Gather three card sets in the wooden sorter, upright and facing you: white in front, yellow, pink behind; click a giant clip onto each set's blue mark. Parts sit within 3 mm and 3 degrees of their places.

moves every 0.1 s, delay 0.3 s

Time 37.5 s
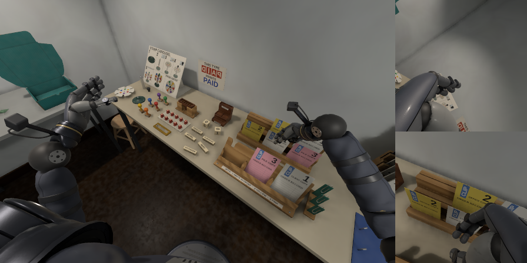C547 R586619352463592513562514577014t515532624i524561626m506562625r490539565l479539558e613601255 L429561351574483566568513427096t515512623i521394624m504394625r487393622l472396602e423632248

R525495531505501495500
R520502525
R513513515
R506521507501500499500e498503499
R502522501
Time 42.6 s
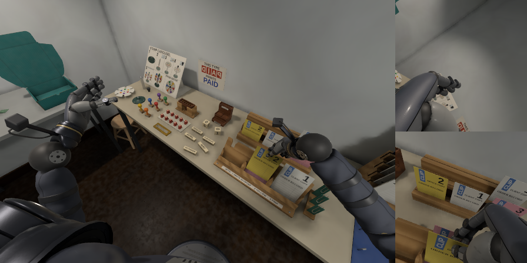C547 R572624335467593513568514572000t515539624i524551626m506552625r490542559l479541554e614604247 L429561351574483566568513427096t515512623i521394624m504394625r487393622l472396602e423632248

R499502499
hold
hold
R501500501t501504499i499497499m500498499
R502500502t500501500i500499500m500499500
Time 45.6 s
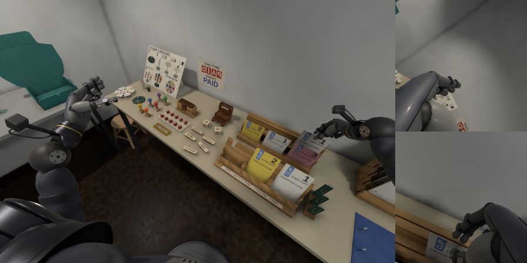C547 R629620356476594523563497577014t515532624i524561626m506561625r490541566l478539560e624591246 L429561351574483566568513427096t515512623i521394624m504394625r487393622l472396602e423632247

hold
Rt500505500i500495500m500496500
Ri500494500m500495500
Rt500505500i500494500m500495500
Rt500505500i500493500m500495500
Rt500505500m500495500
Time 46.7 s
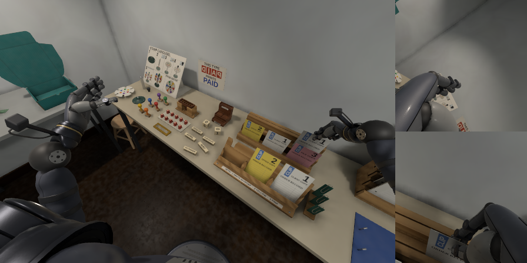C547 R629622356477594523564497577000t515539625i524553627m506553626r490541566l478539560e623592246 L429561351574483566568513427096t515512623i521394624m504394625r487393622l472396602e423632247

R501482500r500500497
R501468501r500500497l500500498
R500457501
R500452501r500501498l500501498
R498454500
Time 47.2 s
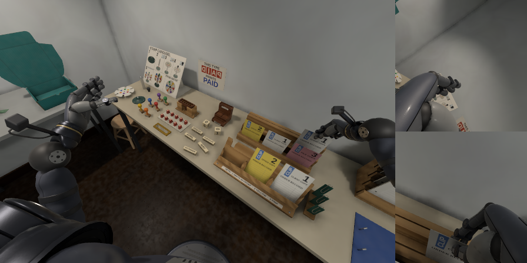C547 R629620356477594523564497577000t515540624i524552626m507553625r490540563l479539557e624590246 L429561351574483566568513427096t515512623i521394624m504394625r487393622l472396602e423632247

R486463497499500501500
R474475493497500502500e502490506
R461488489496499504500
R453497486495499505500
R450501485494500505500
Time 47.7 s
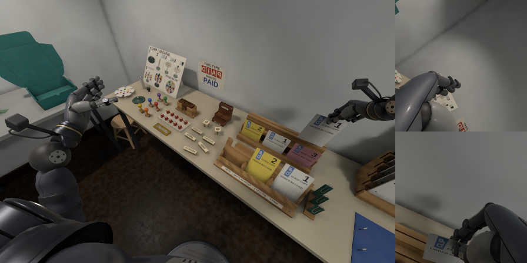C547 R627596356476594523564497577000t515539625i525551626m507553625r490541560l479540554e626583251 L429561351574483566568513427096t515512623i521394624m504394625r487393622l472396602e423632247

R450501486494500505500i499496499m499497499r500501499l500500499
R449502486494500505500
R450502486494500505500
R451501486495500505500
R455501487495499504500
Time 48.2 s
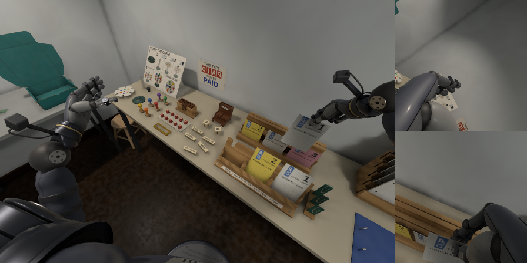C547 R606593349470594516564508577000t515539625i525551626m507553625r490541560l479540554e624584254 L429561351574483566568513427096t515512623i521394624m504394625r487393622l472396602e423632248

R466501489496499503500
R478500493497500502500
R489500497e498498505
R497500499499500501500
hold
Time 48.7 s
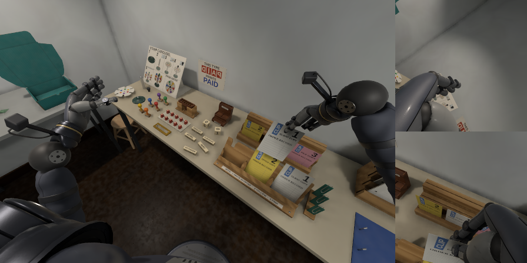C547 R580594341462592507562520576000t515539625i525550626m506553626r490542559l478540554e619587261 L429561351574483566568513427096t515512623i521394624m504394625r487393622l472396602e423632248

R501500500
R501501501
R502507502499502500500
R503515504497504499500
R505527506495507498500
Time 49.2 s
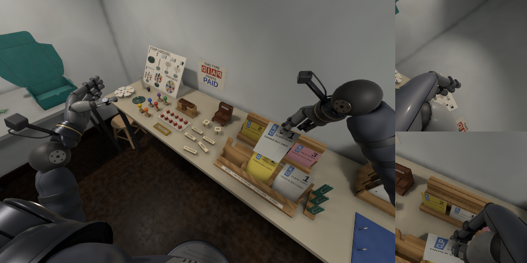C547 R575594340461592505562523575000t515539625i525550626m506553626r490542559l478540554e618587262 L429561351574483566568513427096t515512623i521394624m504394625r487393622l472396602e423632248

R505536506494509498500
R498541497498506497500
R490540488502503496500
R486538482504501496500
R485536481505500496500
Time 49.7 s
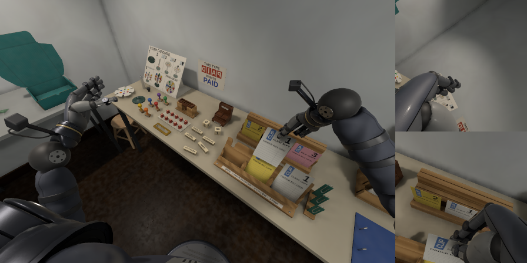C547 R577605342463593502569526567000t515539625i525550626m506553626r490542559l478540554e616590262 L429561351574483566568513427096t515512623i521394624m504394625r487393622l472396602e423632248

R488530485504500497500
R492522490503500498500t502508498m500496498
R494516493502500498500e501504492
R495513494
R497507496
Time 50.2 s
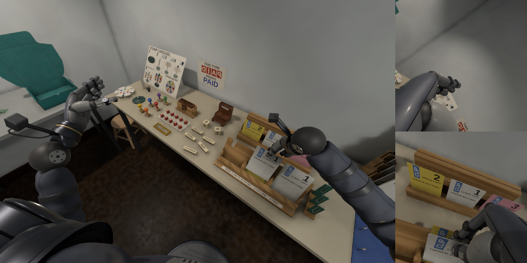C547 R571625335469595509573517567000t515539625i525550626m506553626r490542559l478540554e615600252 L429561351574483566568513427096t515512623i521394624m504394625r487393622l472396602e423632248

R499502498500500500500
hold
hold
R501500501t502506498i499497499m500497499
R502501502t501502500i500499500m500499500
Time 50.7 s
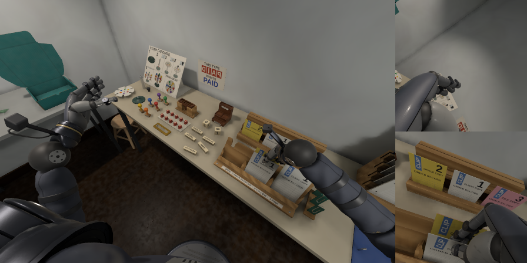C547 R569630332471595511573514567000t515539625i525550626m507553625r490542559l478540554e615602249 L429561351574483566568513427096t515512623i521394624m504394625r487393622l472396602e423632248

R502501503t500499500i500501500m500501500
R502500503t500498500i500502501m500502500
R501498502t500497500i500504501m500504500
R502495502t500496500i500506501m500505500
R503489504t500494500i500512501m500507500r500499503l500500502
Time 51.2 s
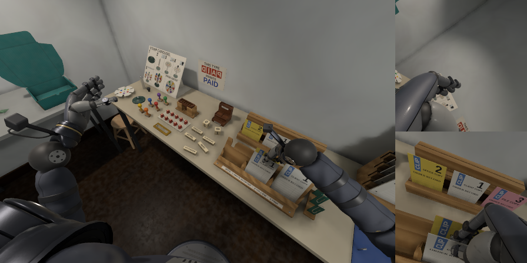C547 R570630333471595511573515567000t515538625i525550626m507554626r490542559l478540554e615601250 L429561351574483566568513427096t515512623i521394624m504394625r487393622l472396602e423632248

R507484506t500496499i500512500r500498503l500500503
R518481511502499499500t500498499i499506499r500498504l500500503
R531483513503498498500i499500499r500499503l500500503
R543490510505497497500i499498499
R551498505507496496500r500500502
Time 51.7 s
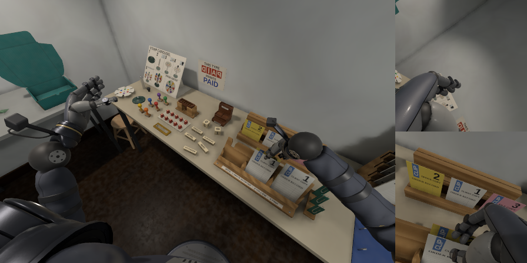C547 R573625336471595511573514567015t515532625i525563627m507561626r490541562l478540556e616600251 L429561351574483566568513427096t515512623i521394624m504394625r487393622l472396602e423632248

R555501502508495495500r500500502
R555501502508495495500l501499501e519483467
R553502503508495496500e516482472
R551503506507495496500
R543504511505497497500l500500501
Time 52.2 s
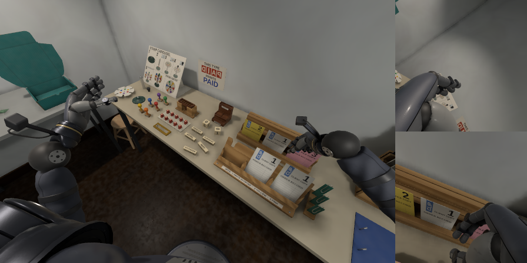C547 R598622340477595520568501573015t515532624i524561625m507562626r490540565l478540558e624593241 L429561351574483566568513427096t515512623i521394624m504394625r487393622l472396602e423632248

R532506515503499498500
R518514513
R507522508
R502523503500500500500
R500518500
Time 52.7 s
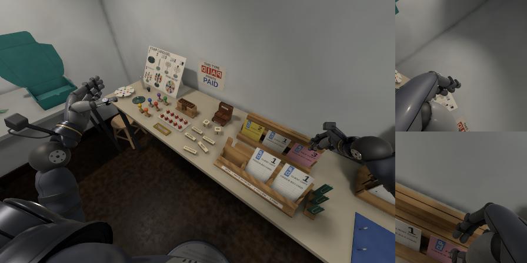C547 R621624346480594527563491577015t515532624i524561625m507562626r490540566l479539560e629587233 L429561351574483566568513427096t515512623i521394624m504394625r487393622l472396602e423632248

R500510499
hold
hold
hold
hold
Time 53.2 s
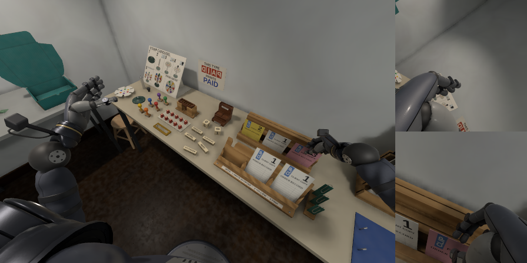C547 R622633347480594527563491577015t515532624i524561625m507562626r490540566l479539560e627591234 L429561351574483566568513427096t515512623i521394624m504394625r487393622l472396602e423632248

Rt500504500i500496500m499495500
Rt500505500i500495500m499494500
Ri500495500m500494500
Rt500504500i500494500m500494499
Rt500504500i500495500m500494500
Rt500504500i500495500m500495500
R500499500t500505500
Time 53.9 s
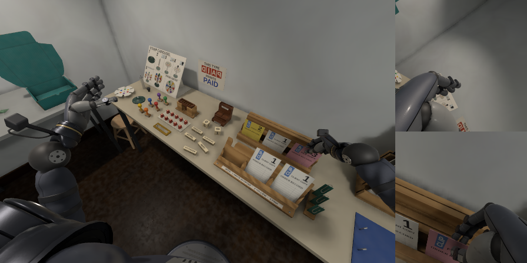C547 R622633347480594527563491577005t515536624i524556626m506556626r490540566l479539560e627591234 L429561351574483566568513427096t515512623i521394624m504394625r487393622l472396602e423632248

R500492500t500504499i499498499m500499499l500500499
R499482500t501506497i499497498m500498497r500500497l500500497
R499469499
R497458499t501508498i500495499m499494498r500500497
R489454499499500501500r500500497l501501498
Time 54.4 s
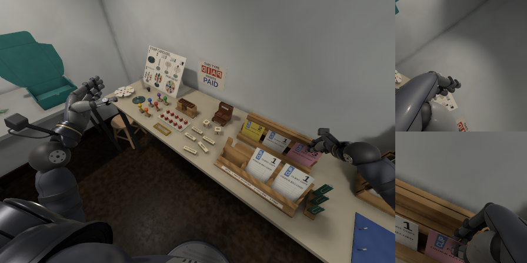C547 R622631347480594527563491577000t515539625i524552626m506552626r490540566l479539559e627591234 L429561351574483566568513427096t515512623i521394624m504394625r487393622l472396602e423632248

R479455498498500502500e504486511
R470458498497500503500r500501498l500501498e502488515
R465462498497500503500
R460466500497499504500
R457470503496499505500m500496498r499501498l500500499
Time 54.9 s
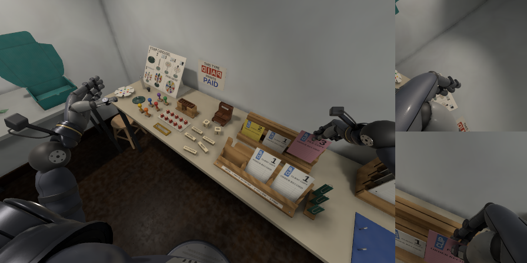C547 R615609346479594526564493577000t515539625i525551626m506551626r490540561l479540555e629584237 L429561351574483566568513427096t515512623i521394624m504394625r487393622l472396602e423632248

R454480508495500505500
R451490512495500505500
R450497515495500505500
R450500516495500505500
R450501517496500505500e474500536
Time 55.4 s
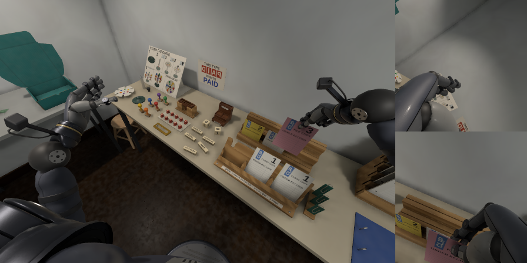C547 R592594347471594519564504577000t515539625i525551626m506551626r490541559l478541554e626582252 L429561351574483566568513427096t515512623i521394624m504394625r487393622l472396602e423632248

R450500516496500505500
R452500515496500505500
R455501515496500504500
R466501512497500503500
R478500507498500502500
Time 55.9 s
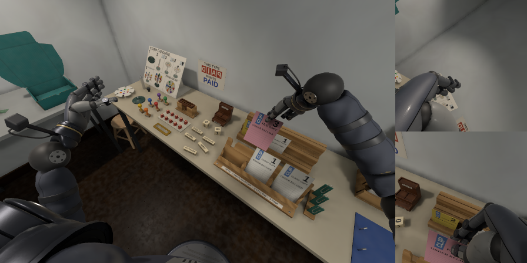C547 R565594356462592511563517576000t515539625i525551626m506551626r490541559l478541554e612583272 L429561351574483566568513427096t515512623i521394624m504394625r487393622l472396602e423632248

R490500503
hold
hold
hold
R503507502
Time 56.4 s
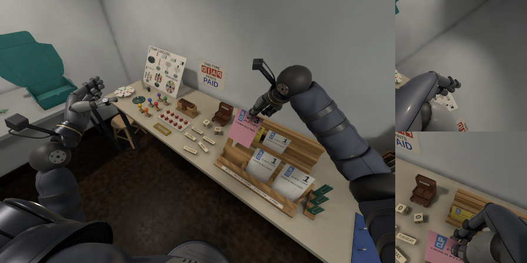C547 R551594360459591507562522575000t515539625i525551626m506551626r490541559l478541554e601583282 L429561351574483566568513427096t515512623i521394624m504394625r487393622l472396602e423632247

R505516505499500500500
R508529507498500500500
R508538507498500499500
R503543502498501500500e501515491
R497542495498501501500
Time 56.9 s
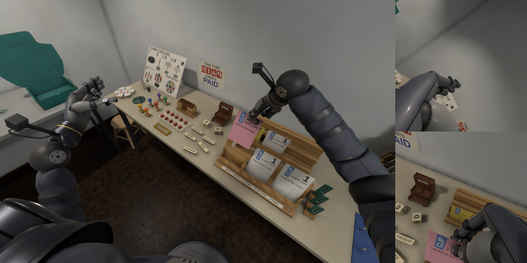C547 R553597361459591507562523575000t515539625i525551626m506551626r490541559l478541554e601585281 L429561351574483566568513427096t515512623i521394624m504394625r487393622l472396602e423632248

R493540491498500501500
R492538490
R492530490
R493521491502500499500
R494515493
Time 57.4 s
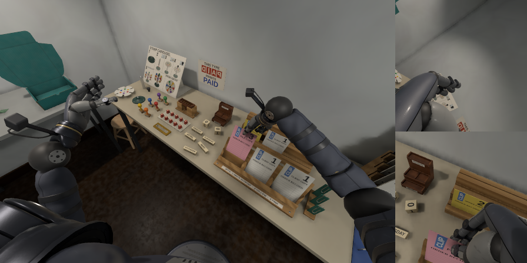C547 R552621360458591502562526574000t515539625i525551626m506551626r490541559l478541554e601593276 L429561351574483566568513427096t515512623i521394624m504394625r487393622l472396602e423632248

R495512494501500499500
R497506497
R499502499
hold
hold
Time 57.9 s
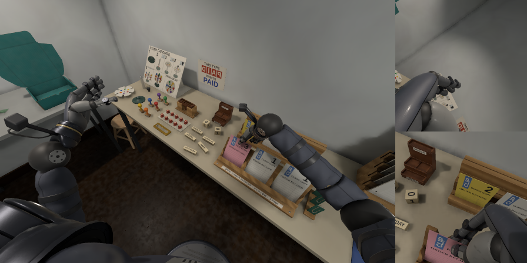C547 R549631357460591504562524574000t515539625i525551626m506551626r490541559l478541554e600599272 L429561351574483566568513427096t515512623i521394624m504394625r487393622l472396602e423632248

R501500501t501504499i499498499m500498499
R502501502t500499500i500499500m500499500
R502501502t500498500i500502500m500502500
R502500502t500497500i500503500m500503500
R502498502t500497500i500505500m500504500
R502495502t500494500i502512500m500509500r500500502l500500501
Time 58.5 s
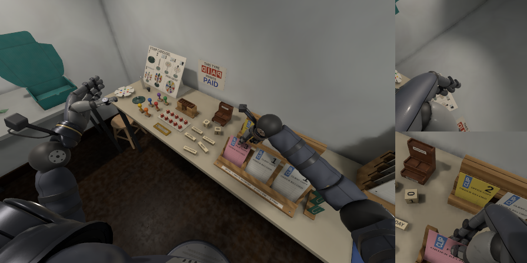C547 R550631357460591504562524574000t515537625i525552626m506551626r490541559l478541554e600600272 L429561351574483566568513427096t515512623i521394624m504394625r487393622l472396602e423632248

R503489503t500494499i501513500r500498503l500500502
R505484507501500499500t500498499i500510500m500506499r500498503
R512481516503500498500i499503499r500498503l500500502
R520482524506500497500r500500502e504485508
R525488530510500494500r500500502l500500502
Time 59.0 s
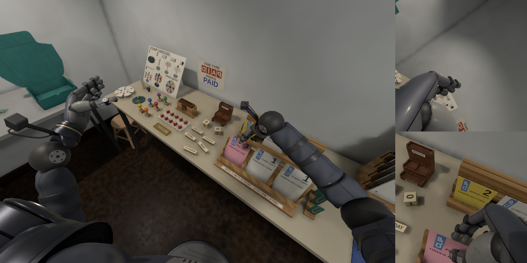C547 R551629358460591504562524574013t515532625i525559626m506560626r490541560l478541555e600599272 L429561351574483566568513427096t515512623i521394624m504394625r487393622l472396602e423632248

R527496531513500492500r500500502
R527501533514500491500r500500502
R527503533514500492500m500499500
R524504530510500494500r500501501l501498502
R520508524506500497500
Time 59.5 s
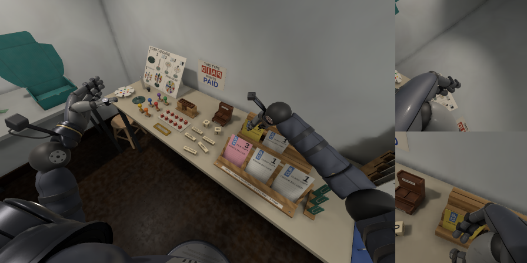C547 R563622373469593519564505577015t515532624i524562625m506562625r490539564l478541558e601593275 L429561351574483566568513427096t515512623i521394624m504394625r487393622l472396602e423632247

R512515515
R506521506e497504500
R502522501e498505499
R501517500
R499510499
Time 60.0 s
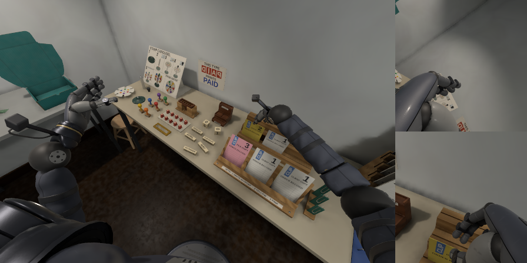C547 R573626386475592531563491577015t515532624i524562625m506561625r490540566l478539560e600593277 L429561351574483566568513427096t515512623i521394624m504394625r487393622l472396602e423632247

hold
R500500500
hold
Rt500504500i500496500m500496500
Rt500505500i500495500
Ri500495500m500495500
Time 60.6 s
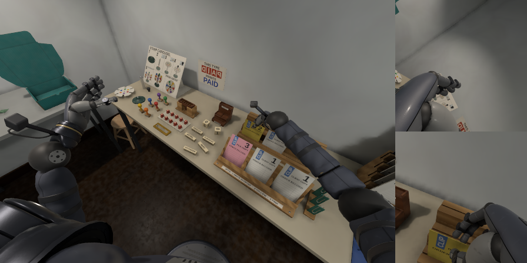C547 R574633386476592531563491577015t515532624i524562625m506561625r490540566l478539560e599595276 L429561351574483566568513427096t515512623i521394624m504394625r487393622l472396602e423632248

Rt500504500i500495500m500495500
Rt500504500i500495500m500495500
Rt500504500i500495500m500495500
R500499500t500504500i500496500
R500492500t500502499i499499499m500499499
